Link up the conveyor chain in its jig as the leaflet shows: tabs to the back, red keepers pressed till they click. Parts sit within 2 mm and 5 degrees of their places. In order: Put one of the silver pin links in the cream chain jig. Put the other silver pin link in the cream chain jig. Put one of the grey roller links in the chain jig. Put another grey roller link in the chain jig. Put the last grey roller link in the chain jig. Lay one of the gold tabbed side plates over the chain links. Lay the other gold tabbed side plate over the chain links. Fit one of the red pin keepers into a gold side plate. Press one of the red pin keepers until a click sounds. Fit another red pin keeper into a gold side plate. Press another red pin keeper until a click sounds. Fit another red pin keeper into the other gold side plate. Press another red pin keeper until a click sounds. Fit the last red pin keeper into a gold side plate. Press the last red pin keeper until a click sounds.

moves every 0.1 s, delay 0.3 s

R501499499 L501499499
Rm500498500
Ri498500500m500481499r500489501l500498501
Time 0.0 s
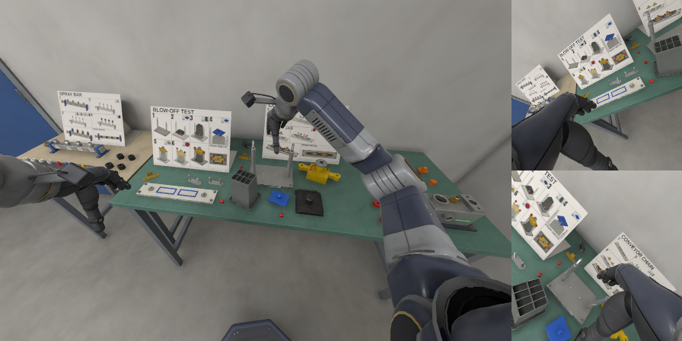C543 R515580372500600500489500599096t515488623i521606624m504606625r487607622l472604602e577571315 L416584309500600500511500401096t515512623i521394624m504394625r487393622l472396602e373575236

Ri496500500m500456485r500458494l502476507
Ri495500500m502445462r502437467l506446496
Rm502459456r503449447l507439468
Ri498500500m502482469r502476457l505461455
Rl501489465
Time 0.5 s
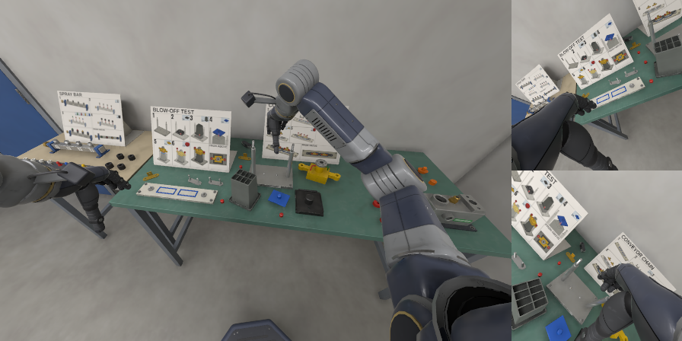C543 R515580372500600500489500599086t515488623i518605624m504572617r487577620l473589608e577570315 L417584309500600500511500401096t515512623i521394624m504394625r487393622l472396602e373575236

Rm500499494r500500496l500501484
Rm500500495r500500498l500501494
Rr500501495l501500497 B501502500
B503507498
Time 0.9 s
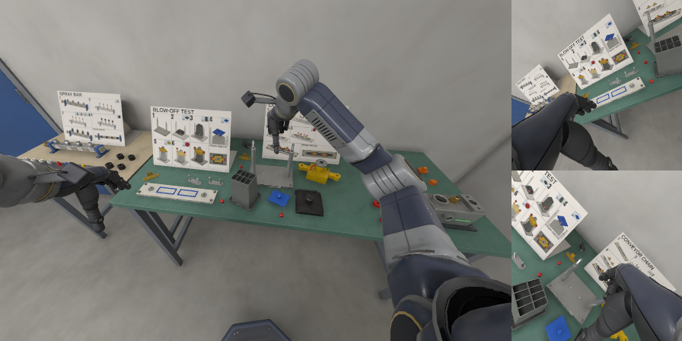C543 R515580372500600500489500599071t515488623i516605624m506544579r490539571l478538564e577570315 L416584309500600500511500401096t515512623i521394624m504394625r487393622l472396602e373575236

R500500499r500500498 B506514496
Rr500500499 B509521495
B512527494
B515533492
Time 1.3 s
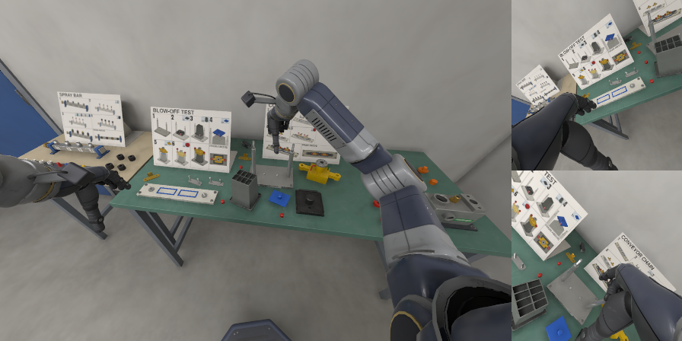C543 R515580372500600500489500599072t515488623i516605624m506544574r490540566l479539560e576570315 L416584309500600500511500401096t515512623i521394624m504394625r487393622l472396602e372575236

B518539490
B521545488
B523549487
B524553487
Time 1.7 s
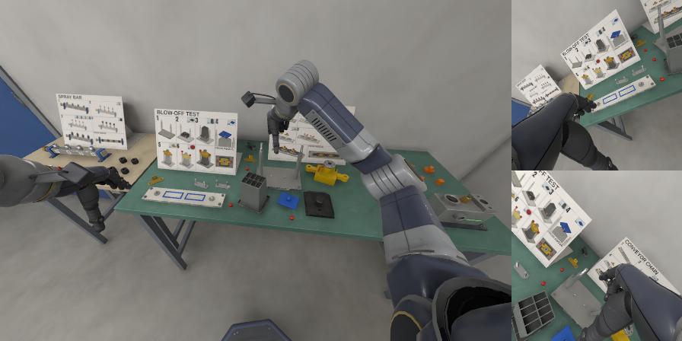C543 R515580372500600500489500599072t515488623i516605624m506544574r490540566l479539560e578571315 L416584309500600500511500401096t515512623i521394624m504394625r487393622l472396602e374575235

B526557486
B527560485
B528562484
L500500499 B529563484
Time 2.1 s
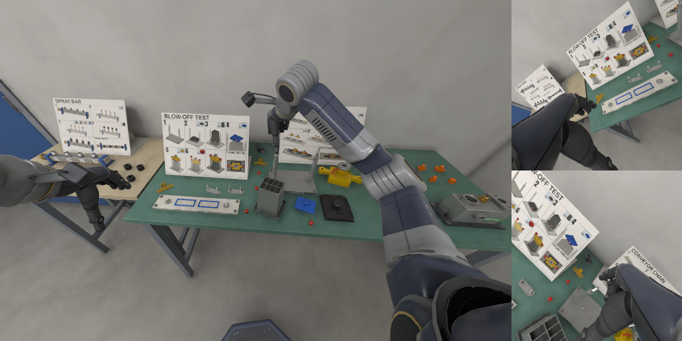C543 R515580372500600500489500599072t515488623i516605624m506544574r490540566l479539560e579571314 L416584309500600500511500401096t515512623i521394624m504394625r487393622l472396602e376575234

B530564484
B530564484
B529563484
B528561484
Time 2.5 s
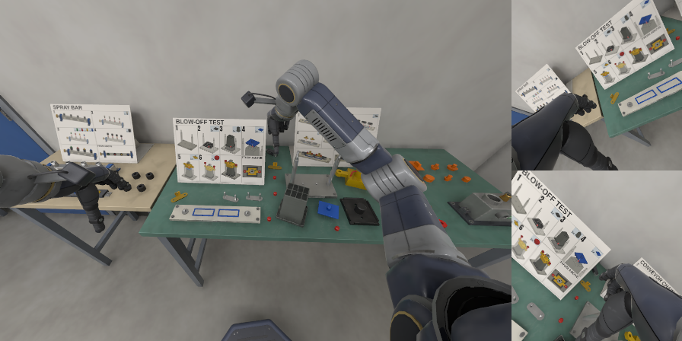C543 R515580372500600500489500599072t515488623i516605624m506544574r490540566l479539560e580571314 L416584309500600500511500401096t515512623i521394624m504394625r487393622l472396602e376575234

B527559485
B526556486
B524553487
B522549488
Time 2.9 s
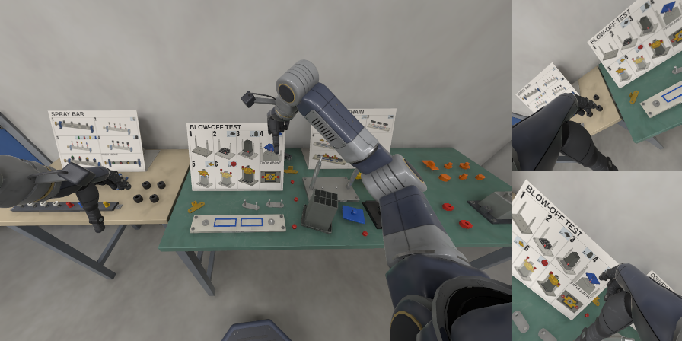C543 R515580372500600500489500599072t515488623i516605624m506544574r490540566l479539560e580570314 L417584309500600500511500401096t515512623i521394624m504394625r487393622l472396602e377575234

B520544489
B518538490
B515532492
B512526493
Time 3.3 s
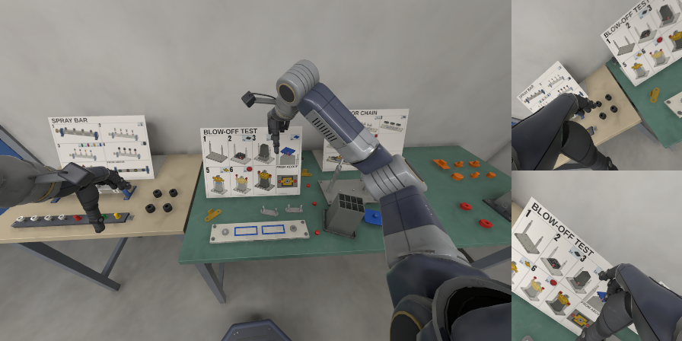C543 R515580372500600500489500599072t515488623i516605624m506544574r490540566l479539560e580570314 L417584309500600500511500401096t515512623i521394624m504394625r487393622l472396602e376575234

B508520495
B505513497
B503506499
hold
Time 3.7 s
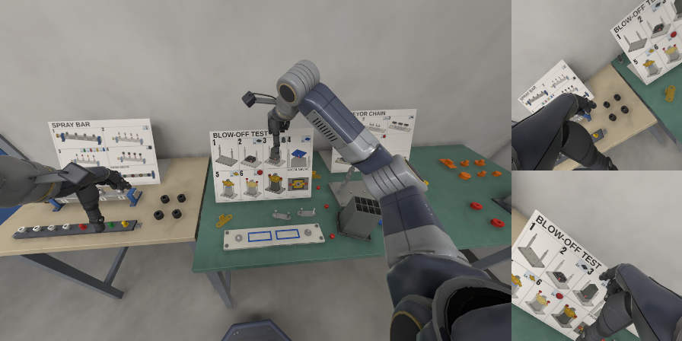C543 R515580372500600500489500599072t515488623i516605624m506544574r490540566l479539560e579571314 L417584309500600500511500401096t515512623i521394624m504394625r487393622l472396602e375575235

hold
hold
hold
hold
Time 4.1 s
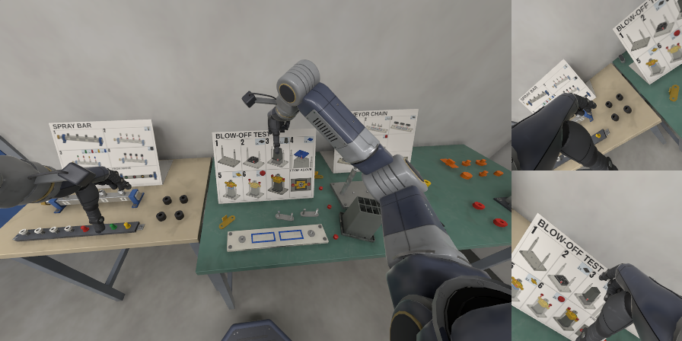C543 R515580372500600500489500599072t515488623i516605624m506544574r490540566l479539560e578571315 L417584309500600500511500401096t515512623i521394624m504394625r487393622l472396602e373575236

hold
hold
hold
R507508496500497500500t500505501i500495501
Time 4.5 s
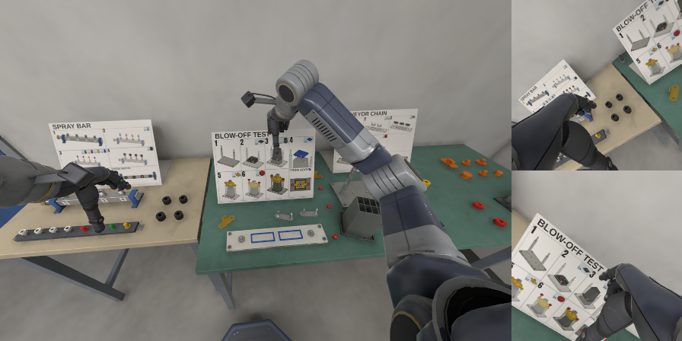C543 R515580372500600500489500599072t515488623i516605624m506544574r490540566l479539560e577570315 L416584309500600500511500401096t515512623i521394624m504394625r487393622l472396602e373575236

R512517492500493500500t500512501i500489501
R515521491500488500500t500512501i500488501
R516521491500484500500t500504501i500495501
R516522491500483501500t500515501i500485501m500500498r500501498l500501498
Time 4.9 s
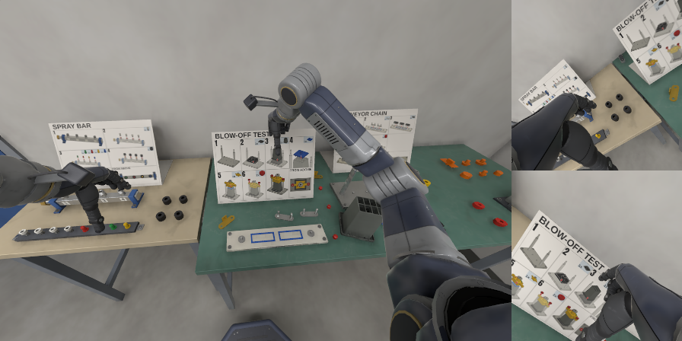C543 R516583371500600500486500599067t515491624i516602625m506544574r490540566l479539560e578572314 L417584309500600500511500401096t515512623i521394624m504394625r487393622l472396602e373575236

R515522491500482501500t500502500i500497500m501500500r500501500l500500499
R515522491500482500500t500514500i500487500m500500499r500500499l500500499
R515521490500483500500t500497499i500504499m500500501r500500501l500500501e515518483
R515521490500483500500t500504500i500495500e515516482
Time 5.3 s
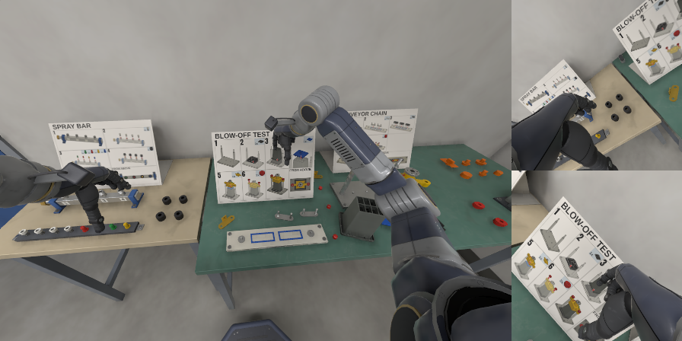C543 R523592368500600500463500593045t515505626i515587626m506544573r490540565l479539559e587582308 L416584309500600500511500401096t515512623i521394624m504394625r487393622l472396602e373575236

R515522491500482500500t500495499i500506499
R515522491500482500500
R515522491500482501500
R515522491500482500500
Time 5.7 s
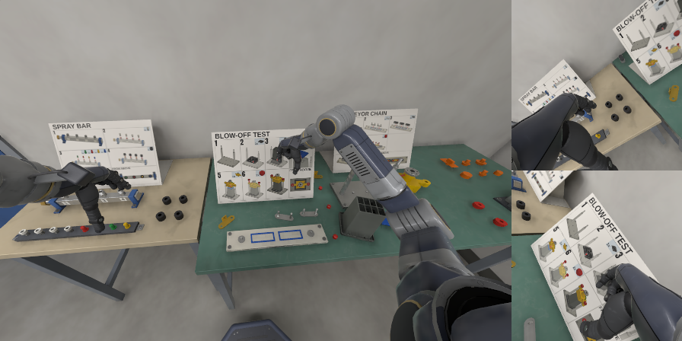C543 R529602364500600500439500579041t515508625i515584626m506544574r490540566l478539559e594591300 L416584309500600500511500401096t515512623i521394624m504394625r487393622l472396602e373575236

R515521491500482500500
R515521491500482500500
R515522491500483500500
R515522491500483500500
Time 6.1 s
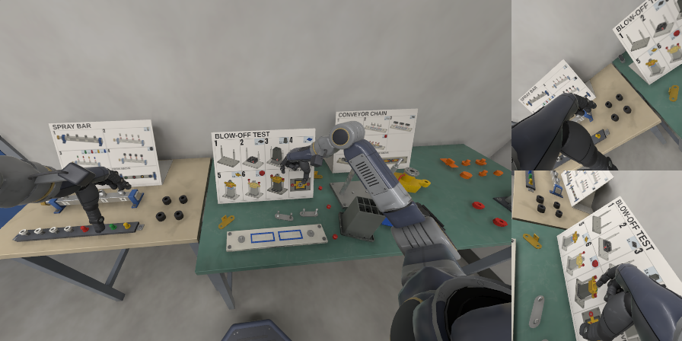C543 R535612360500600501420500560047t515504624i515589625m506544574r490540566l478539560e597598293 L416584309500600500511500401096t515512623i521394624m504394625r487393622l472396602e373575236

R515522490499482500500
R515522491500482500500e503502495
R515522491500482500500
R515521491500483500500
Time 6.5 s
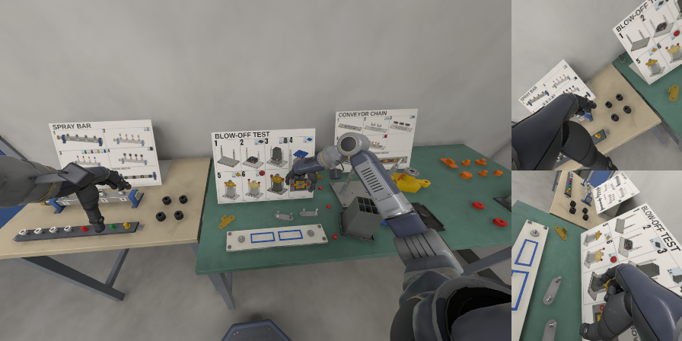C543 R542622357500600500407499536047t515504624i515589625m506544574r490540566l478539560e598603288 L416584309500600500511500401096t515512623i521394624m504394625r487393622l472396602e373575236

R514521491500484500500
R513519492500487499500
R511516493500491500500
R507509495500496500500
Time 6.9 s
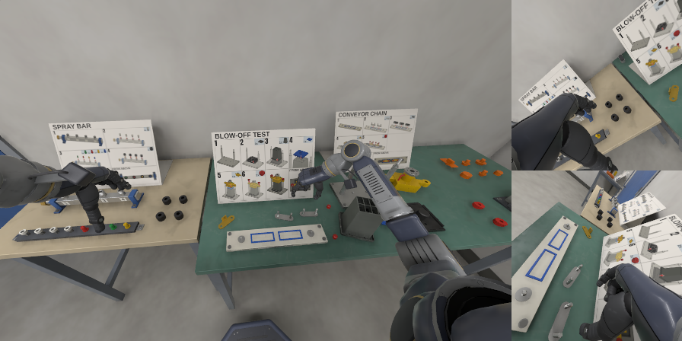C543 R548632353499600500401499511047t515504624i515589625m506544574r490540566l478539560e599605286 L416584309500600500511500401096t515512623i521394624m504394625r487393622l472396602e373575236

hold
R500500499
hold
R500500499
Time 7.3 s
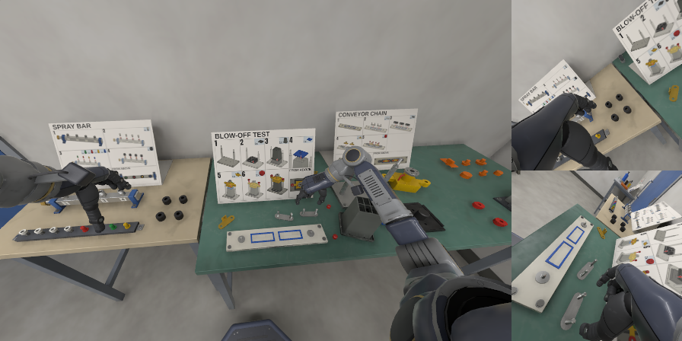C543 R552638351500600500400500499047t515504624i515589625m506544574r490540566l478539560e599606284 L416584309500600500511500401096t515512623i521394624m504394625r487393622l472396602e373575236

R502503496
R504507493
R506512493
R506515494
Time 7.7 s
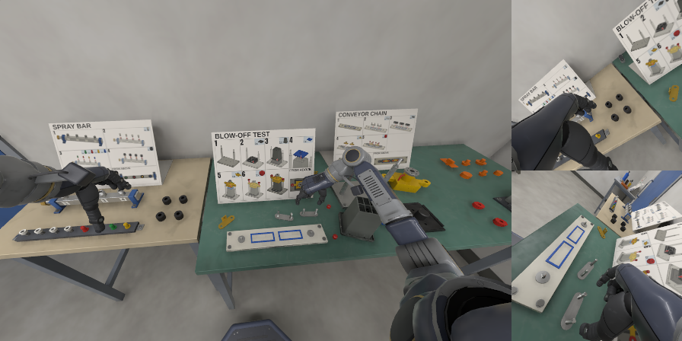C543 R552638351500600500400500499047t515504624i515589625m506544574r490540566l478539560e599606284 L416584309500600500511500401096t515512623i521394624m504394625r487393622l472396602e373575236

R503515495
R501514495
R500510496
R500505498
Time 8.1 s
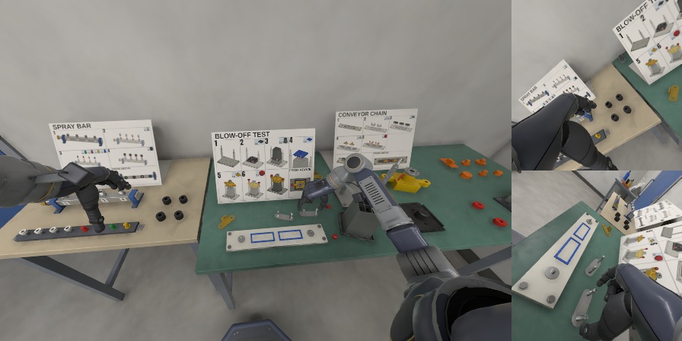C543 R554644348500600500400500500047t515504624i515589625m506544574r490540566l478539560e599609281 L416584309500600500511500401096t515512623i521394624m504394625r487393622l472396602e373575236

R500502499
hold
hold
hold
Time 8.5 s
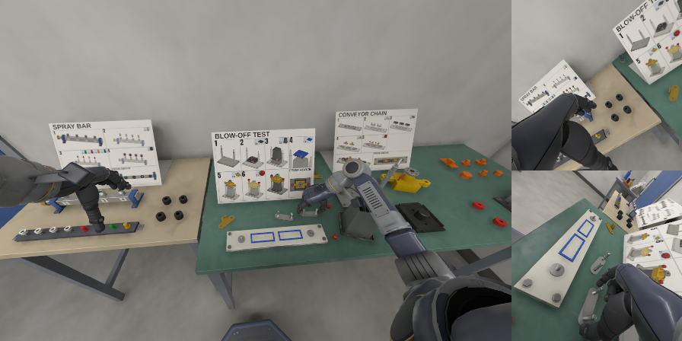C543 R554648347500600500400500500047t515504624i515589625m506544574r490540566l478539560e598612279 L416584309500600500511500401096t515512623i521394624m504394625r487393622l472396602e373575236

hold
hold
R501499498e503497501
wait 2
R500499499
hold
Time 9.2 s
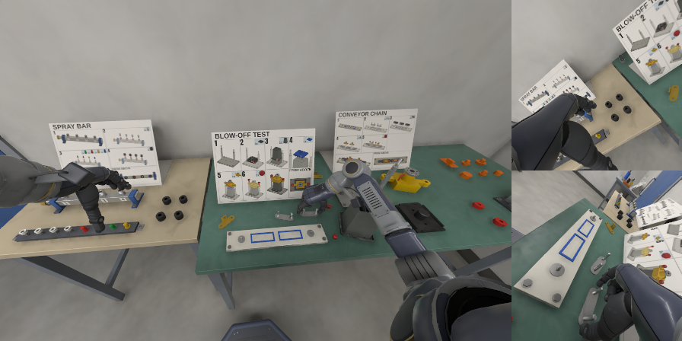C543 R554648347500600500400500499047t515504624i515589625m506544574r490540566l478539560e598611279 L416584309500600500511500401096t515512623i521394624m504394625r487393622l472396602e373575236

Rt500506500i500494500
R500500499i500493500
R500501499t500506500i500493500
Rt500505500i500494500
Ri500495500
Rt500501500i500499500
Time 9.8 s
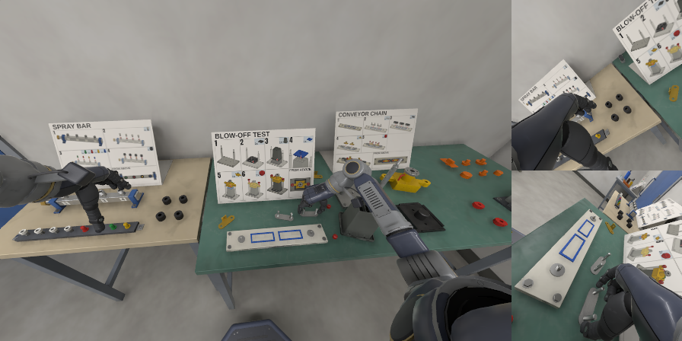C543 R554648347500600500400500500041t515508624i515584625m506544574r490540566l478539560e599611279 L416584309500600500511500401096t515512623i521394624m504394625r487393622l472396602e373575236

Rt500505500i500495500m500500499r500500499l501500499
Rt500510500i500491500m500500497r500500497l501500497
Rt501512499i501488499
Ri501489499m500500497r500500497
Rt501513499i501488499m500500497r500500497l501500498
R500498499m500500497l501500498
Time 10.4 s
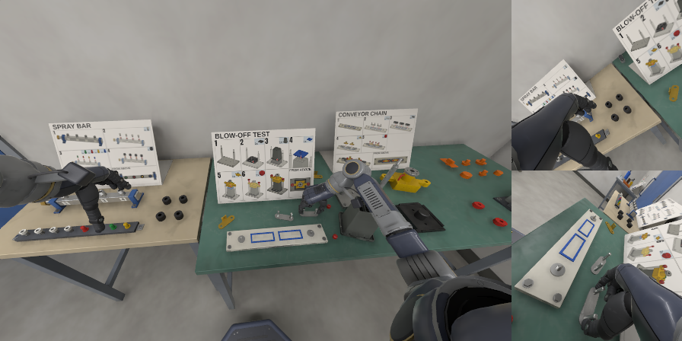C543 R554648347500600500400500500036t515511624i515580625m506544573r490540565l479539558e599611279 L416584309500600500511500401096t515512623i521394624m504394625r487393622l472396602e373575236

R500489499t500512499m500500497r500500497l500500498
R499479498m500500497r500500497l500500498
R492471492
R483469484499499499500m500500497r500501497l500501498
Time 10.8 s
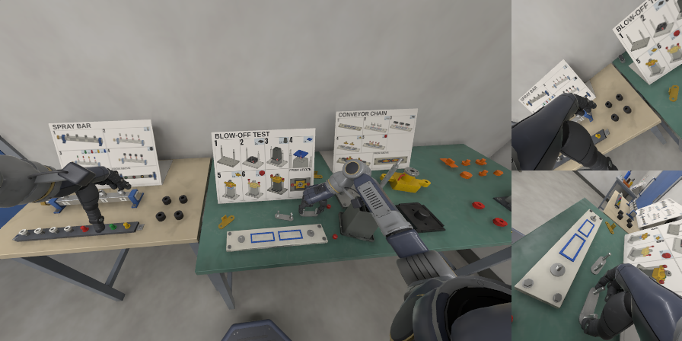C543 R554648347500600500400500500035t515512624i515580625m506544569r490540561l479540555e599611279 L416584309500600500511500401096t515512623i521394624m504394625r487393622l472396602e373575236

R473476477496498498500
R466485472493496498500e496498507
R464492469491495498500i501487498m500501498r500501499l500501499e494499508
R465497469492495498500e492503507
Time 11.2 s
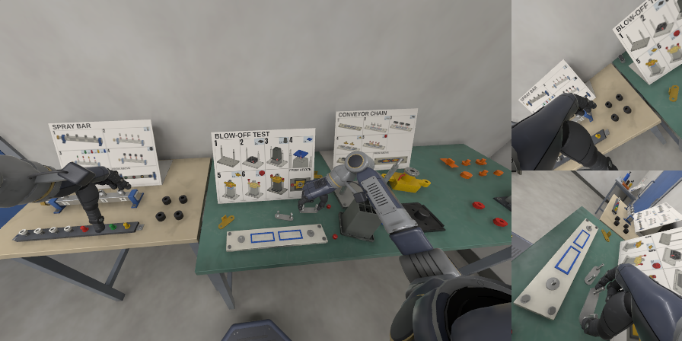C543 R551637344500600500400500499035t515512624i515580626m506544566r490540558l479540553e600609279 L416584309500600500511500401096t515512623i521394624m504394625r487393622l472396602e372575236

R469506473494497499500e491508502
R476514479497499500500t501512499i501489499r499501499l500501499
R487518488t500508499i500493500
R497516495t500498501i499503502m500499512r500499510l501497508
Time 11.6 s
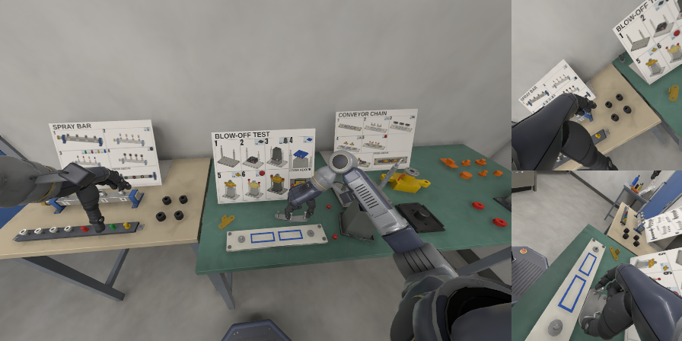C543 R536633331505599489400504492030t515515624i516575625m506545563r490541557l478541552e597610283 L416584309500600500511500401096t515512623i521394624m504394625r487393622l472396602e373575236

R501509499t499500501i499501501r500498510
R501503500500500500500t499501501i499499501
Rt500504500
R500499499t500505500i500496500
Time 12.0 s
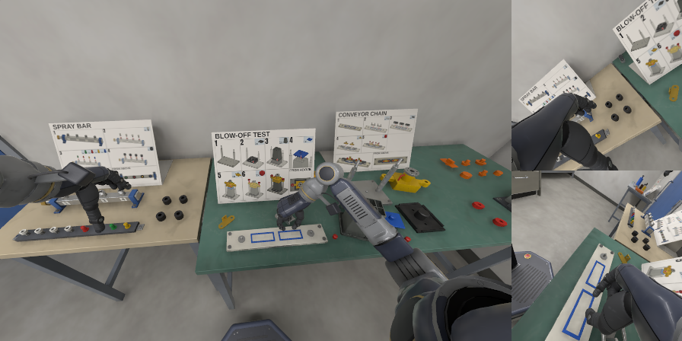C543 R529639325505599486400504491012t516527623i516564624m506544565r490541558l478541552e594614280 L416584309500600500511500401096t515512623i521394624m504394625r487393622l472396602e373575236

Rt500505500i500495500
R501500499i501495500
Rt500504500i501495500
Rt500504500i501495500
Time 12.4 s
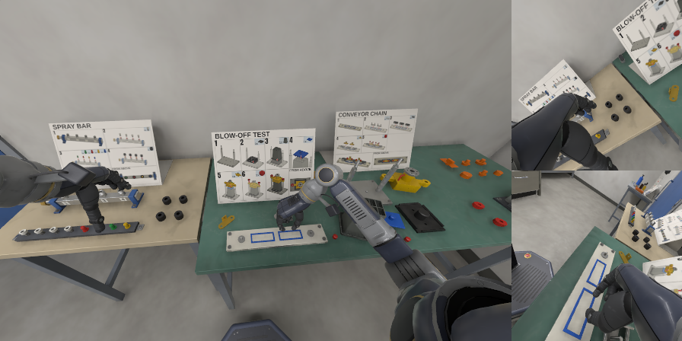C543 R529640325505599486400504491010t515528624i515564625m506544574r490540566l479539559e594614280 L416584309500600500511500401096t515512623i521394624m504394625r487393622l472396602e373575236

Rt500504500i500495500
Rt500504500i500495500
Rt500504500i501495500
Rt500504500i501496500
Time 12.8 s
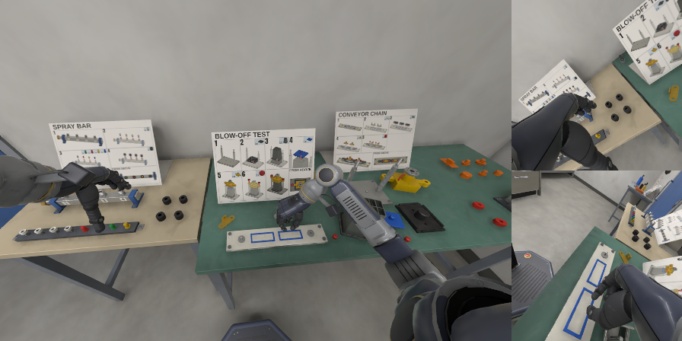C543 R529640325505599486400504491002t515533624i516558626m506544574r490540566l479539559e594614280 L416584309500600500511500401096t515512623i521394624m504394625r487393622l472396602e373575236

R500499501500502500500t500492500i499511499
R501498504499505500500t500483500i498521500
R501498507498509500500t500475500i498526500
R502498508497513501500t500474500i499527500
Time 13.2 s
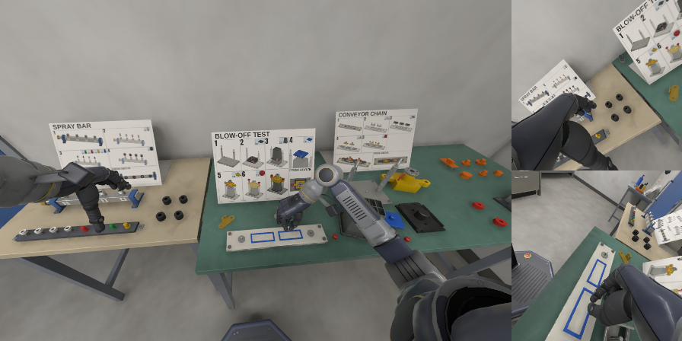C543 R529640325505599486400504491000t515538624i517552626m506544575r490540566l479539559e594614280 L416584309500600500511500401096t515512623i521394624m504394625r487393622l472396602e373575236

R502498507496516501500
R502498507496517501500
R502498508497517501500t500497500
R502498508497517501500
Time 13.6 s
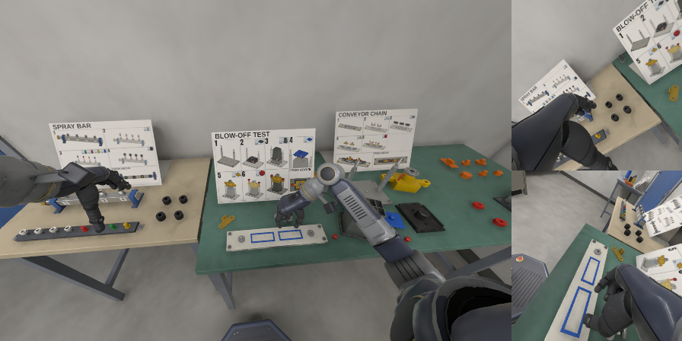C543 R529640328502598482400503504032t515514625i515579626m506544575r490540566l479539559e594615279 L416584309500600500511500401096t515512623i521394624m504394625r487393622l472396602e373575236

R502498507497517502500
R502499507497516502500e501503494
R502499507497516502500
R503499507497517502500
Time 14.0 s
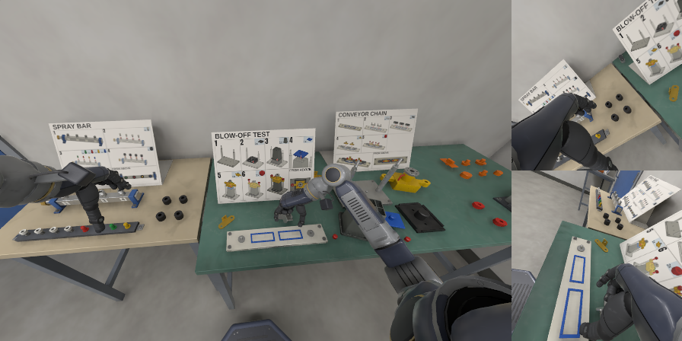C543 R529639332495597477405503530046t515505625i515588626m506544575r490540566l479539559e593617277 L416584309500600500511500401096t515512623i521394624m504394625r487393622l472396602e373575236

R502499507497517502500
R502498507497517503500
R502498507497517503500
R503499507498517503500
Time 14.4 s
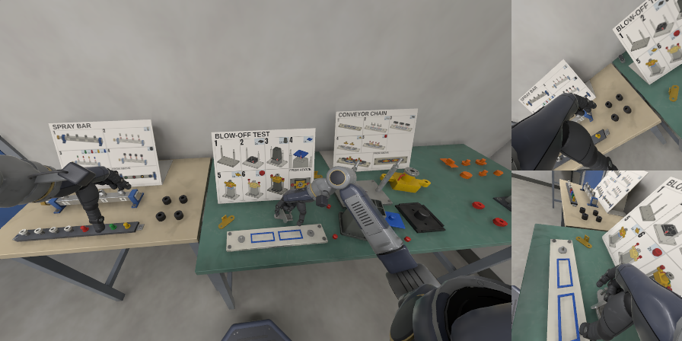C543 R530638335486596474415502553046t515505625i515588626m506544575r490540566l479539559e593619273 L416584309500600500511500401096t515512623i521394624m504394625r487393622l472396602e373575236

R503500507498516503500
R502499507498516503500
R502499506498517503500e496506491
R502499506499517503500e495506489
